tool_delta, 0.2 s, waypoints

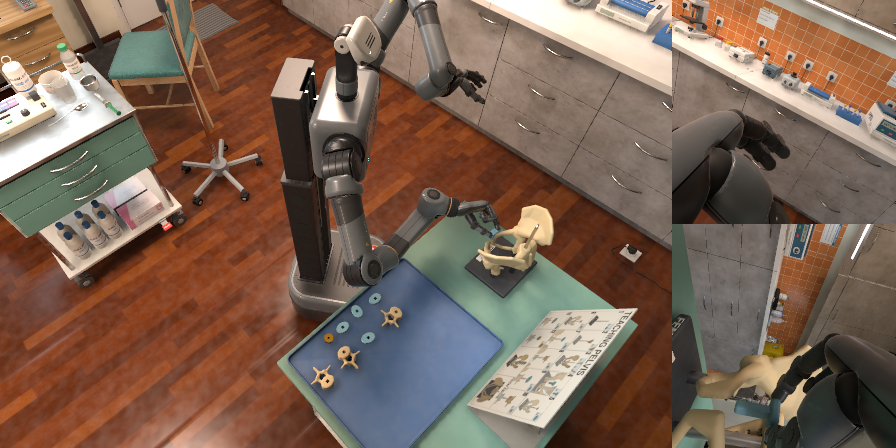R 461 1244 828, 61 36 -71, 79 -23 56, 10, tips 16 28 123, 25 64 124, 6 45 63, -14 43 56. L 449 1034 1245, 85 51 -15, -17 0 -99, 72, tips 17 -2 123, 28 -91 124, 6 -90 125, -17 -91 121. Base. Camera 1389, -3 82 57, 100 3 0

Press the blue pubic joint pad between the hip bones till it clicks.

R507497505502500499490t504515496i499485495m500500500r500500500 L500500500500500500501t500500500i500500500m500500500r500500500 B500500500
